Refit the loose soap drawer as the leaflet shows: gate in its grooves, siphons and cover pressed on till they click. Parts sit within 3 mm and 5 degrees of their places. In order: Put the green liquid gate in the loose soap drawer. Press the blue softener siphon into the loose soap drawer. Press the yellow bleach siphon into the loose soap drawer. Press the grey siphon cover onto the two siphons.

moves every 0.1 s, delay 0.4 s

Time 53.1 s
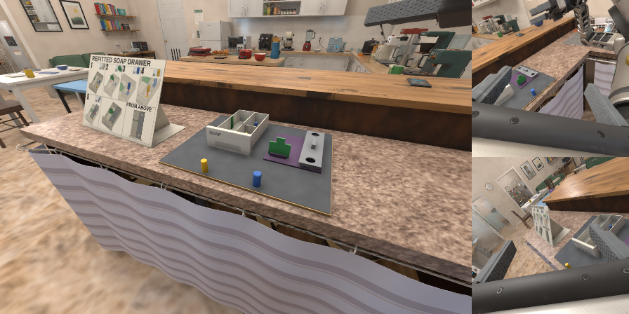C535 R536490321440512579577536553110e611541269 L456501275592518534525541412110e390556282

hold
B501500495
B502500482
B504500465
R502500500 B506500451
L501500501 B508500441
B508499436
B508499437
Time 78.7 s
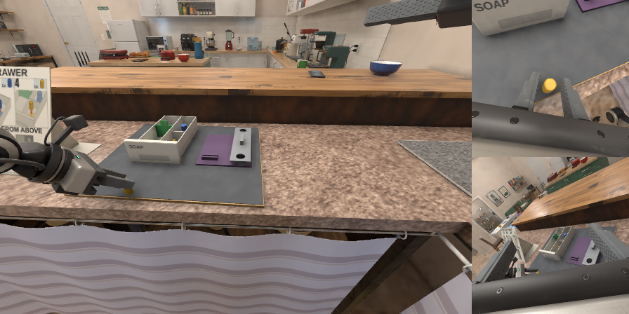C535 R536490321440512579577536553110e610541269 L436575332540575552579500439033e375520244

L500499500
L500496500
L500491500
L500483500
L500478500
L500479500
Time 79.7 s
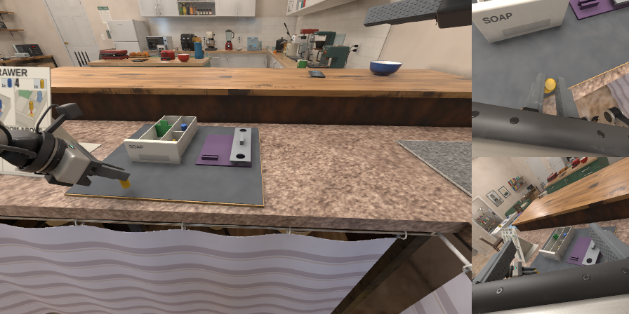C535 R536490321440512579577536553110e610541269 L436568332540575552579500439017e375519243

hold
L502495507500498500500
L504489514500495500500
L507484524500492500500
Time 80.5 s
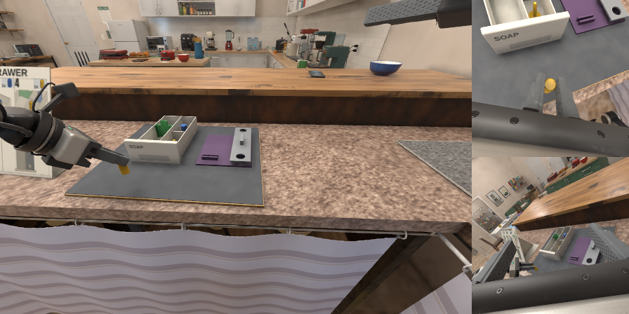C535 R536490321440512579577536553110e610541269 L437560336537575554582500443017e375521246

L515497549501482501500
L514502547500482501500
L513504544501484501500
L511509536501489500500
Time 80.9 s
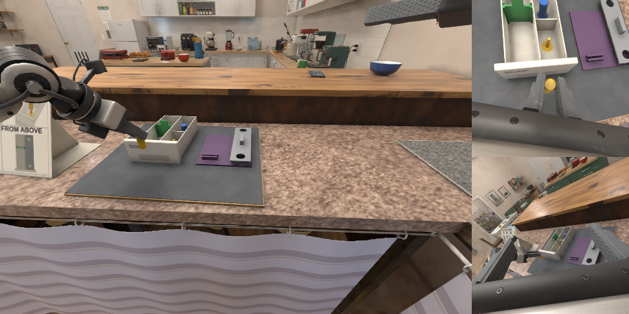C535 R536490321440512579577536553110e611541269 L442553355525575561593499463017e380538271

L509512527501493500500
L505512517
L503509509
L501505504
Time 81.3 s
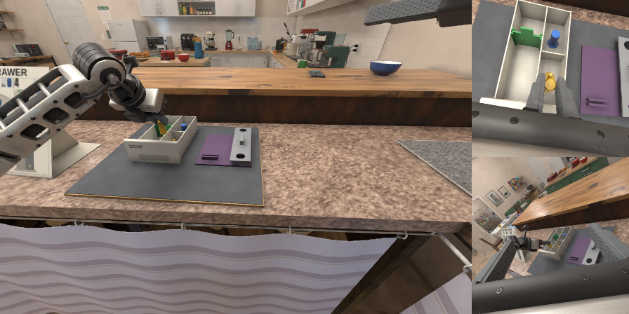C535 R536490321440512579577536553110e610541269 L448554375509576565599499487017e396547293

hold
hold
hold
L500503500
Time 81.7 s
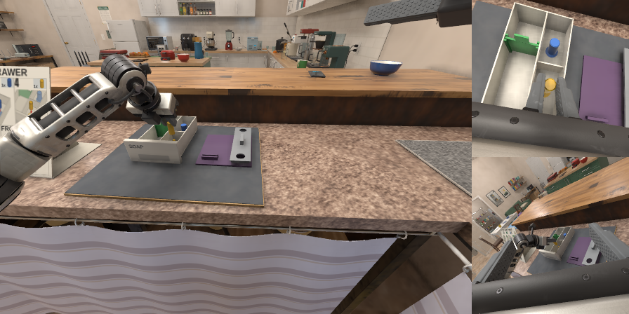C535 R536490321440512579577536553110e610541269 L451559382506575566600500491017e402549298

L500506500
L500509500
L501511500
L501512500
L500512500
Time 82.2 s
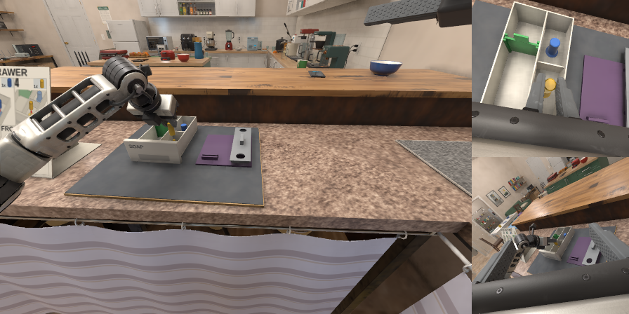C535 R536490321440512579577536553110e610541269 L451560382506575566600500491017e402549298

L500513500
L500514500
L500514501
L500513501
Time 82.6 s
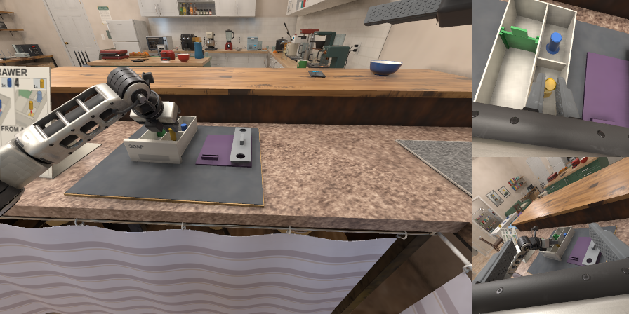C535 R536490321440512579577536553110e610541269 L451565382506575566600500491017e402551297

L500511501
L500510502
L500511502499500501500
L500513503
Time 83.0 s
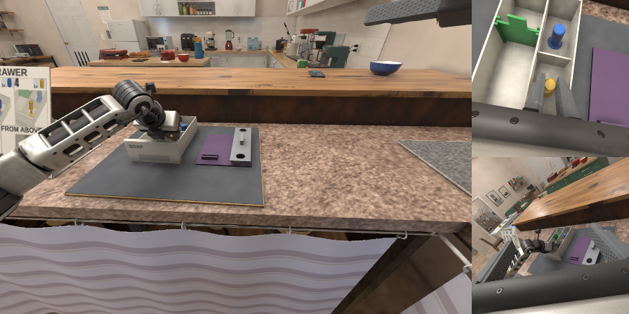C535 R536490321440512579577536553110e610541269 L451571382506575566600500491017e401553296

L500515503
L500516504
hold
L500515504
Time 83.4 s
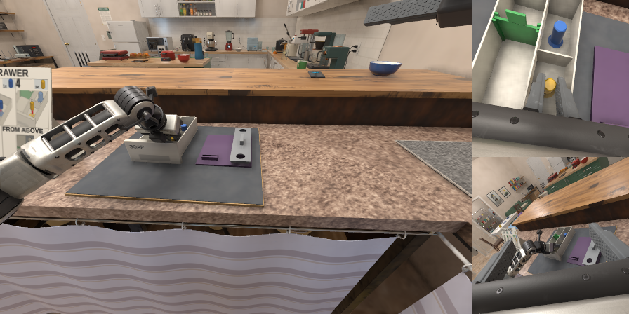C535 R536490321440512579577536553110e610541269 L451573383506574567600500491017e401554296

L500513503
L500510502
L500505501
L500500500
L500496500
L500494499
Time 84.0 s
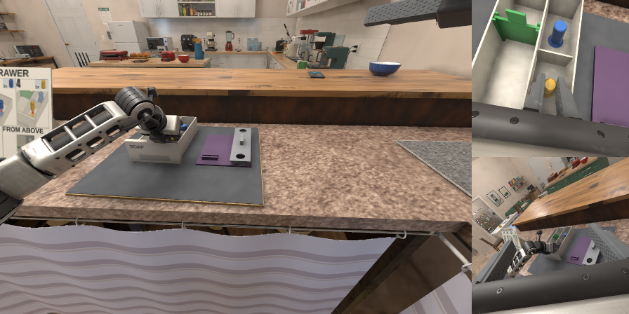C535 R536490321440512579577536553110e610542269 L451573383506574567600500491017e401554296

L500494499
hold
L500498500501500500500
L500498500
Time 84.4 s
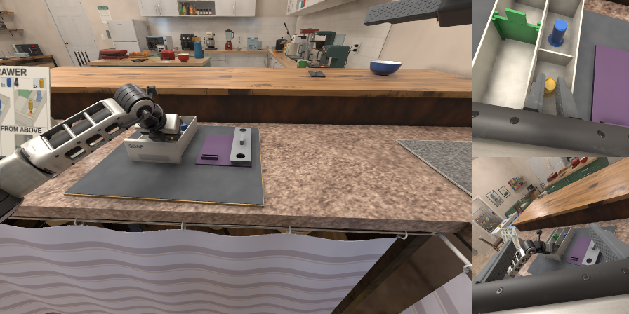C535 R536490321440512579577536553110e610541269 L451572382506576565600500491017e401553296

hold
hold
L500501500
L500503500
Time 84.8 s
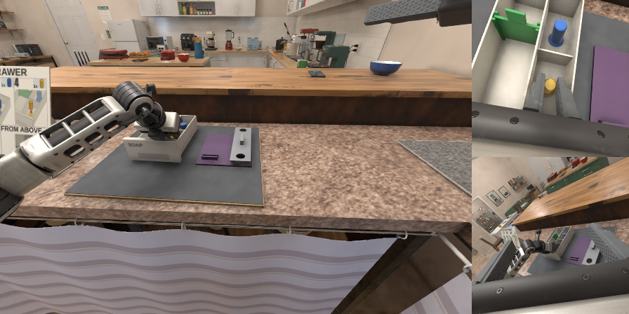C535 R536490321440512579577536553110e610541269 L451571382506576565600500491017e401553296

L500504500
L500502499500500500510
L500501499500500500506
hold
L500498500
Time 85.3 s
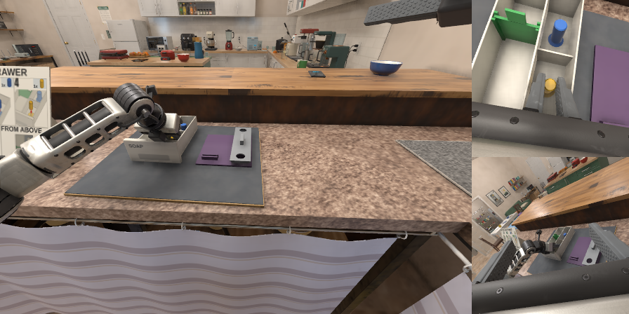C535 R536490321440512579577536553110e610541269 L451572382506575565600500491017e401553296

L500493500
L501486499
L504482498
L512482498501500500500
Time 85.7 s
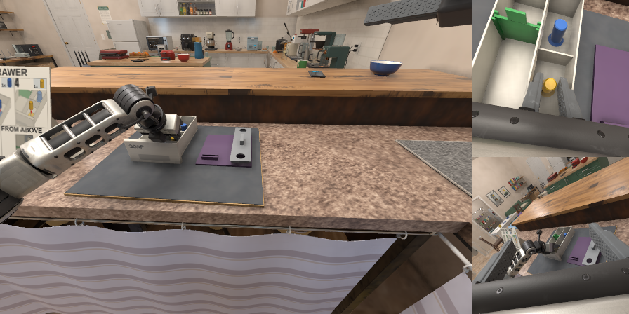C535 R536490321440512579577536553110e610541269 L451573382506575565600500491023e401554296

L521485499502500500503
L533491500503500500500
L542496501503499500505
L546498502504499500500
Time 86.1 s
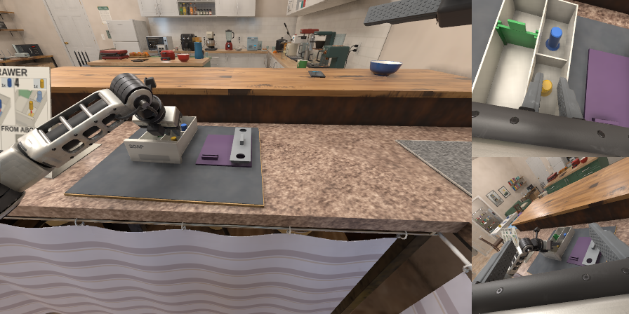C535 R536490321440512579577536553110e611541269 L452566382506575566600500491023e402552297

L548500502505499500506
L549501502505500499500
L548501502505500499505
L546501502504500500500
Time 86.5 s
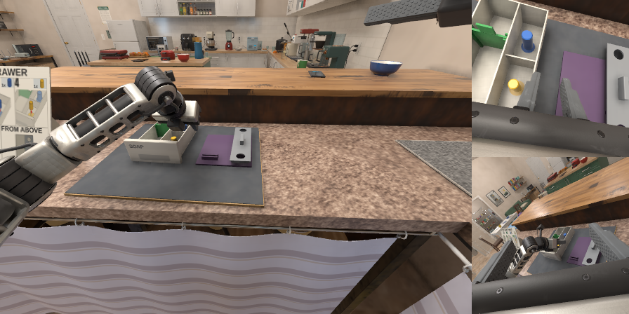C535 R536490321440512579577536553110e610541269 L468562382506572569600500492031e410552303

L544502501504500500500
L539504501503499499500e529496507
L531507501502499499500e520490506
L520506501
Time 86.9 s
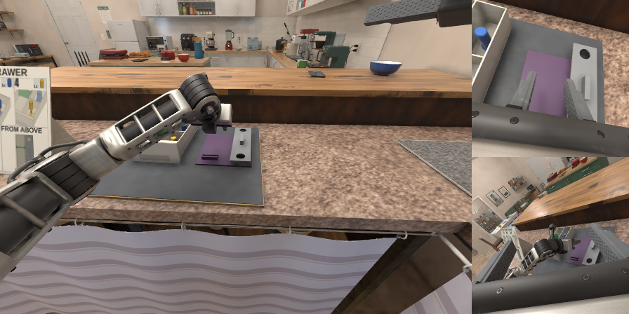C535 R536490321440512579577536553110e610541269 L489563383506567574600500492042e425554310

L511505500500501500503
L504502500
L501501500
hold
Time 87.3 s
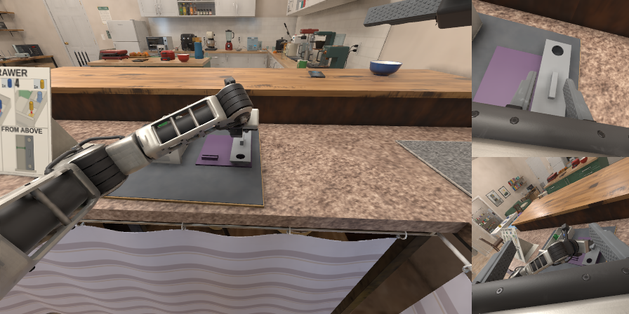C535 R536490321440512579577536553110e610541269 L505565383505564577600500493042e438552313

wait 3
L500505504500500500490e499496501
L500510508500500500482e498494501
L500515509e500499500
L500517507e501505499
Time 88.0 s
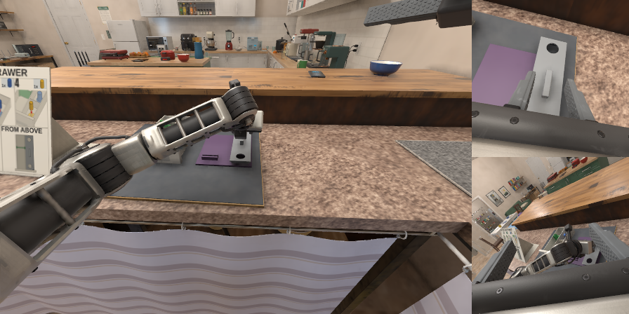C535 R536490321440512579577536553110e610541269 L507566383506564577600500492045e440552314

L500515504e501506499
L500510501e500504499
L500505500
hold
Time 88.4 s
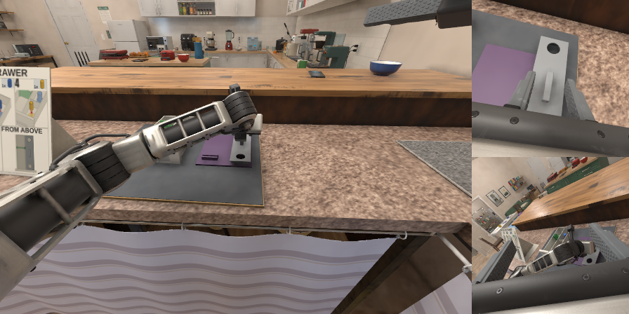C535 R536490321440512579577536553110e611542269 L507570386506564577600500493045e440551314

L500500500
L500500500500499500473
hold
hold
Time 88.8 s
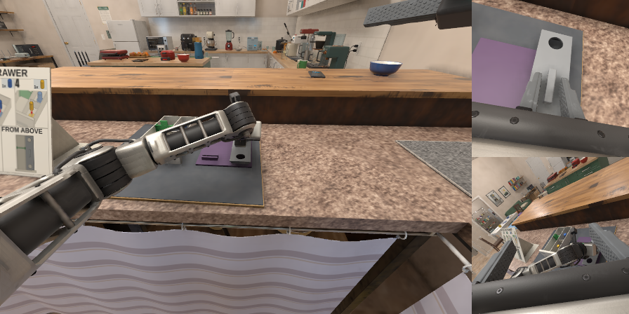C535 R536490321440512579577536553110e611542269 L507575387506564577600500493027e440553313

hold
L501499500
L501496500
L500491500
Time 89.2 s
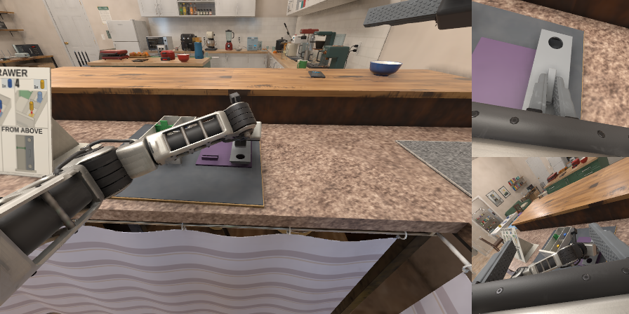C535 R536490321440512579577536553110e611542269 L507575387505564577600500493011e440553313

L500483500
L500477500
L500478499
L500483500
L500491500
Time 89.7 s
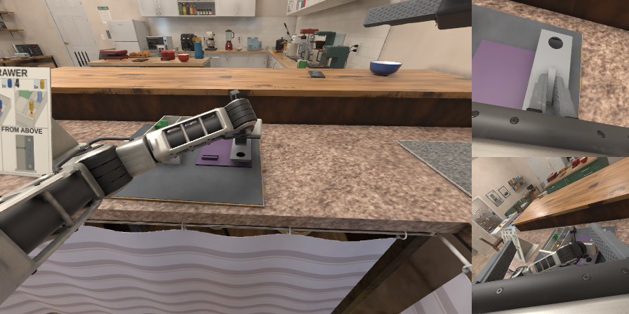C535 R536490321440512579577536553110e611542269 L507572387505564577600500493011e441552314

L500497500
hold
hold
L493496501
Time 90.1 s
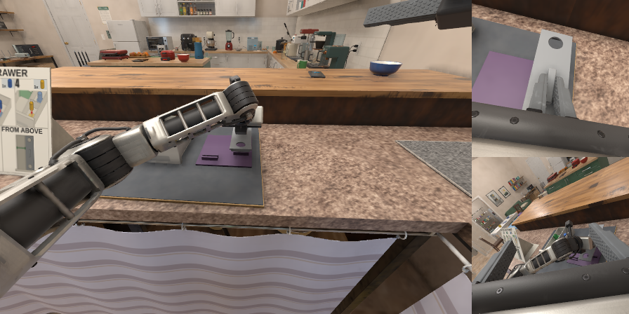C535 R536490321440512579577536553110e611542269 L507564387505564577600500493011e441548315

L485491502
L474486504500501500500
L465484506
L457486507
L453490507500501500500
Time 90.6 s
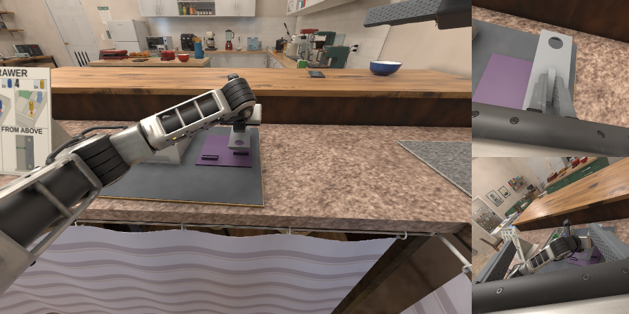C535 R536490321440512579577536553110e610542269 L505562387505564577600500493011e440547315

L450495508
L450499508
L450501508500501500500
L452501507
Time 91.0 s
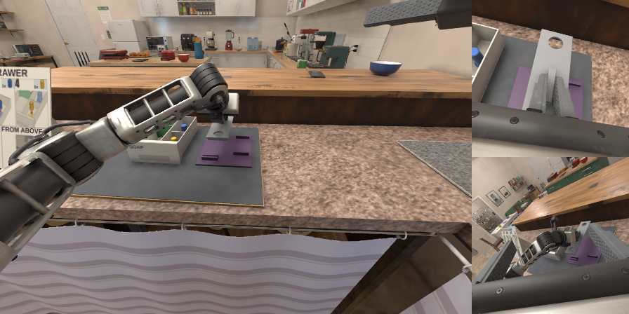C535 R536490321440512579577536553110e610542269 L488556390506564577600500492011e429545313

L457503506
L465505506
L477505504
L487504502
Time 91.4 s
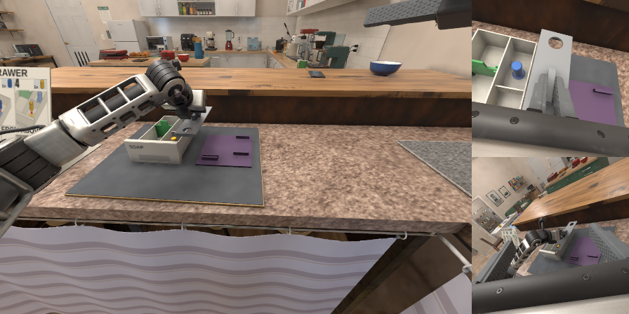C535 R536490321440512579577536553110e611542269 L466556393507564577600500491011e413545307

L494502501
hold
hold
hold
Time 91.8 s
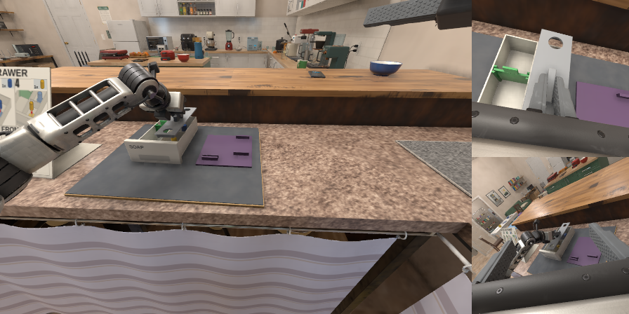C535 R536490321440512579577536553110e611542269 L453558395507564576600500490011e405545301

L501502499
L501504499
L500507499
L500510499
L500510498
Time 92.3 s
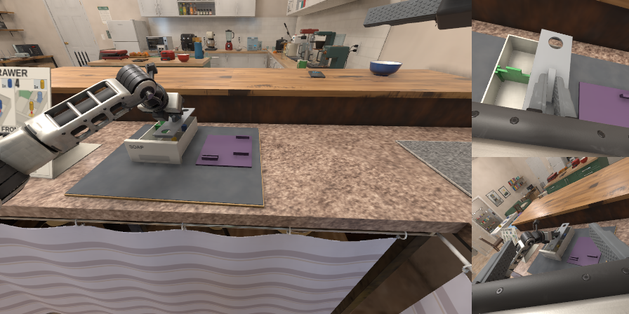C535 R536490321440512579577536553110e611542269 L452558396507564576600500491011e404546301

L500508498
L500507499
L500507499
L500507500
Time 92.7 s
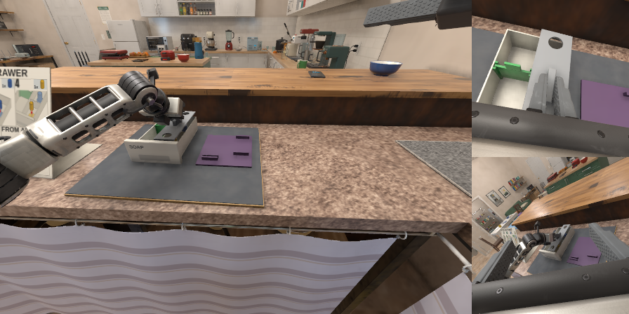C535 R536490321440512579577536553110e611542269 L452562395507564576600500491011e404547300

L500507501
L501508502
L501510502499500500500
L501513503
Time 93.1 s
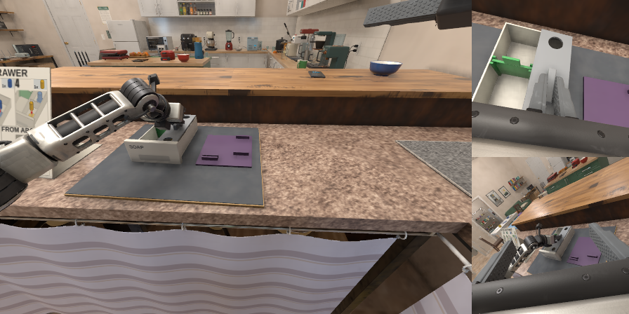C535 R536490321440512579577536553110e611542269 L452565394507564577600500491011e403548299

L501516504
L501517504
L501518505
hold
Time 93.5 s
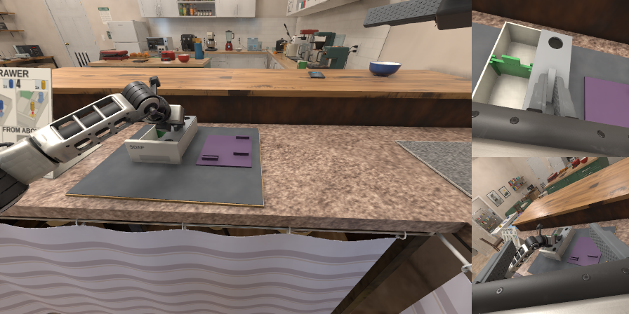C535 R536490321440512579577536553110e611542269 L452566395507563577600500491011e403549300

hold
L501515504
L501511504
L501506502
L500501501
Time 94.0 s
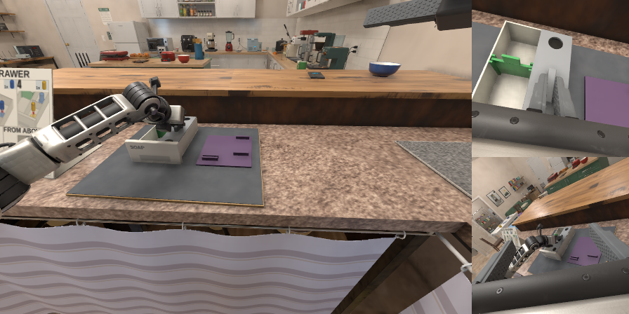C535 R536490321440512579577536553110e610542270 L452566396507564577600500491011e403549300

L501497500
L501494500
hold
L500496499
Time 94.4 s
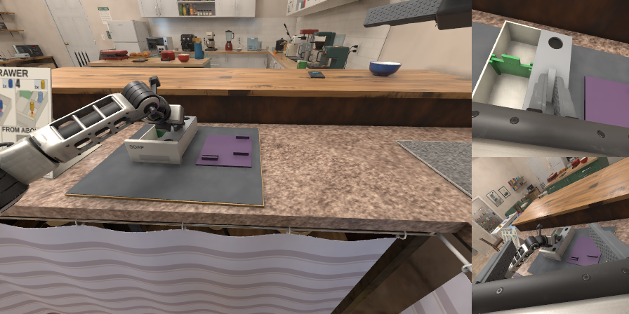C535 R536490321440512579577536553110e611542269 L452566395507564577600500491011e403549299

hold
hold
hold
L500502499
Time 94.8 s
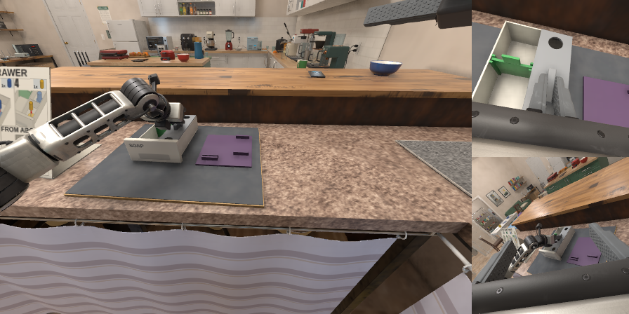C535 R536490321440512579577536553110e611542269 L452565395507565576600500491011e403548299

L501505499500500501515e499498500
hold
L500502500
hold
L500501500
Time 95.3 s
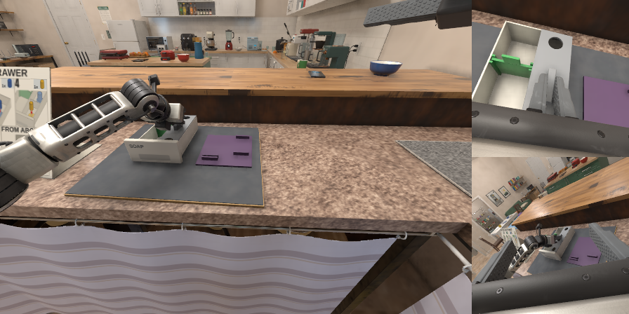C535 R536490321440512579577536553110e611542269 L452566394507564576600500491011e403548299

L500497500
L500491499500500500503
L500484496
L499477492500500500515
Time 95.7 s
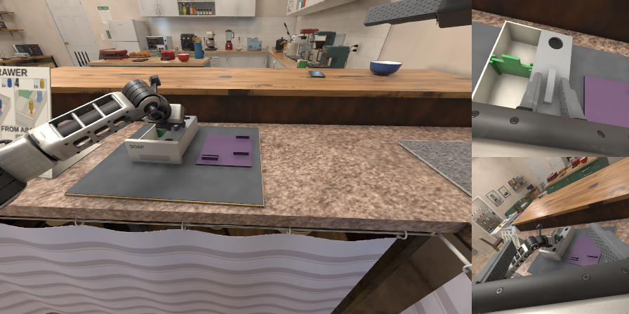C535 R536490321440512579577536553110e611541269 L452566395507564576600500491026e403548299

L499471484
L498469476500500500519
L498470472
L498473472500500500507
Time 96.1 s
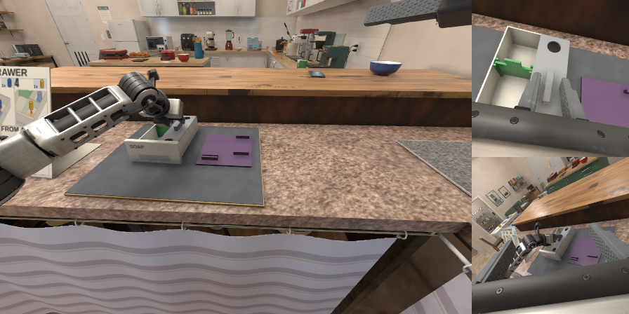C535 R536490321440512579577536553110e610541269 L452560393507564576600500491043e403546300

L499480477
L500487485
L500494493
hold
